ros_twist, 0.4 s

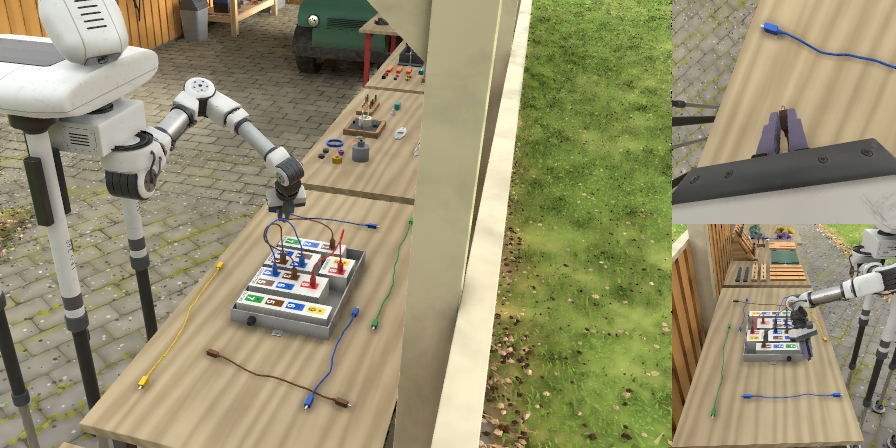R 524 335 80, -25 42 -87, 84 54 2, 12. Base. Camera 1152 -1315 1026, -24 84 -48, 96 28 2

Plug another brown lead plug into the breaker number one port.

twist: {linear: {x: 0.075, y: -0.093, z: 0.042}, angular: {x: -0.59, y: -0.41, z: 0.13}}
gripper: {position: 0.000}
cmd_vel: {linear: {x: 0.000, y: 0.000}, angular: {z: 0.000}}
